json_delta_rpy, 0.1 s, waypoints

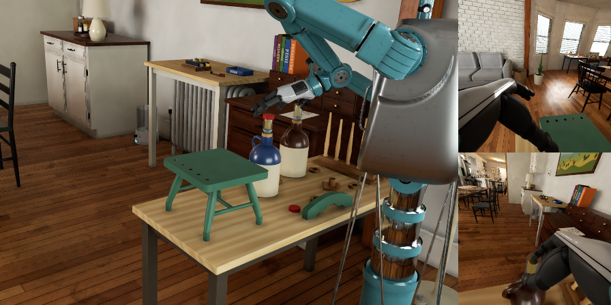R 549 -399 327, 41 36 -84, 66 -75 0, 18, tips 15 22 124, 16 68 125, 6 44 74. L 397 198 439, 71 -9 -70, -18 -98 -6, 96, tips 15 12 123, 21 -106 124, 4 -106 125. Base. Camera -229 1414 763, 50 -80 -33, -84 -54 5

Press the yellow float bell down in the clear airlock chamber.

{"right": {"position": {"x": -0.1, "y": -1.3, "z": -4.3}, "rotation": {"roll": 0.2, "pitch": 0.5, "yaw": -0.1}, "grip": 0.22, "thumb": {"thumb_x": -0.1, "thumb_y": -1.1, "thumb_z": 0.3}, "index": {"index_x": -1.1, "index_y": 4.9, "index_z": 1.1}, "middle": {"middle_x": 0.0, "middle_y": 0.2, "middle_z": -0.7}}, "left": {"position": {"x": 0.5, "y": -0.6, "z": 0.1}}, "base": {"forward": 0.1, "left": -0.6, "turn_left": 0.0}}
